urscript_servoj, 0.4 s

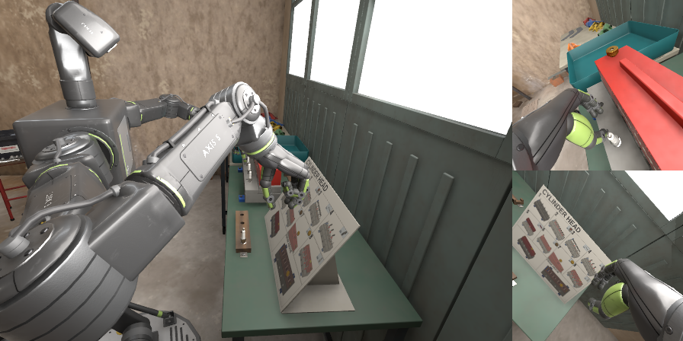R joints 103 80 -77 124 81 -84 44, 413 -326 1136, -1 0 -100, 100 1 -1, 25, tips 15 27 124, 24 67 126, 6 67 125, -10 40 66, -21 39 60. L joints 90 57 -108 84 50 -71 120, 581 449 924, 26 -7 -96, -26 -97 0, 29, tips 13 -25 124, 23 -69 125, 6 -70 125, -10 -40 66, -21 -39 60. Torso joints 447. Base. Camera 204 -732 1403, 32 86 -40, 94 -34 3
servoj([1.8029, 1.4039, -1.3419, 2.1723, 1.4177, -1.4639, 0.7631]) # right
rq_move(189) # right
set_thumb([0.015, 0.027, 0.124]) # right
set_index([0.024, 0.067, 0.126]) # right
set_middle([0.006, 0.067, 0.125]) # right
set_ring([-0.010, 0.040, 0.066]) # right
set_little([-0.021, 0.039, 0.060]) # right
servoj([1.5664, 0.9873, -1.8828, 1.4574, 0.8775, -1.2413, 2.1028]) # left
rq_move(178) # left
set_thumb([0.013, -0.025, 0.124]) # left
set_index([0.023, -0.069, 0.125]) # left
set_middle([0.006, -0.070, 0.125]) # left
set_ring([-0.010, -0.040, 0.066]) # left
set_little([-0.021, -0.039, 0.060]) # left
set_torso([0.447])
set_base([0.000, 0.000, 0.0000])

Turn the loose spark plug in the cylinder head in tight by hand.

servoj([1.8033, 1.4039, -1.3416, 2.1743, 1.4178, -1.4649, 0.7646]) # right
servoj([1.5760, 0.9279, -1.8985, 1.4952, 0.8778, -1.2962, 2.1824]) # left
rq_move(179) # left
set_thumb([0.015, -0.025, 0.124]) # left
set_index([0.024, -0.070, 0.125]) # left
set_little([-0.021, -0.040, 0.059]) # left
set_base([0.000, 0.000, -0.0002])
